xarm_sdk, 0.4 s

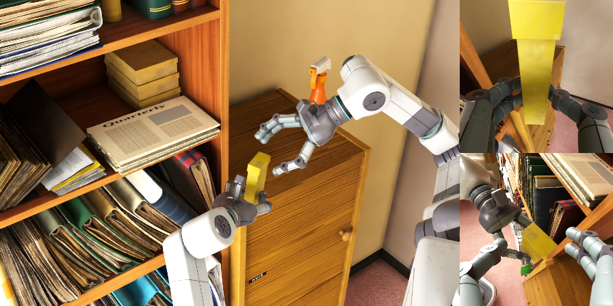R 388 -350 1480, 74 33 -58, 55 -80 24, 77, tips 0 -47 145, 12 46 147, -12 46 147. L 420 -340 1369, -13 -94 -31, -98 18 -11, 19, tips 0 17 145, 12 -19 146, -12 -18 146. Camera 174 678 2281, 23 -76 -61, -96 -29 0
right.set_servo_cartesian([387.7, -350.2, 1480.2, 157.8, -51.0, 51.9])
right.set_gripper_position(516)
right.move_thumb(0.0, -47.3, 145.3)
right.move_index(11.5, 46.4, 146.9)
right.move_middle(-11.5, 46.3, 146.6)
left.set_servo_cartesian([420.0, -340.0, 1368.7, -160.4, -70.5, -118.8])
left.set_gripper_position(127)
left.move_thumb(0.0, 17.3, 145.0)
left.move_index(11.5, -18.9, 146.4)
left.move_middle(-11.5, -18.4, 146.3)

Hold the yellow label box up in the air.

right.set_servo_cartesian([350.8, -399.4, 1434.4, 159.9, -37.6, 61.9])
right.set_gripper_position(520)
right.move_thumb(0.0, -47.3, 145.2)
right.move_index(11.5, 46.8, 146.9)
right.move_middle(-11.5, 46.6, 146.6)
left.set_servo_cartesian([383.9, -387.9, 1317.3, -154.3, -67.4, -128.8])
left.set_gripper_position(27)
left.move_thumb(0.0, 1.4, 138.5)
left.move_index(11.5, -5.5, 141.6)
left.move_middle(-11.5, -5.5, 141.7)
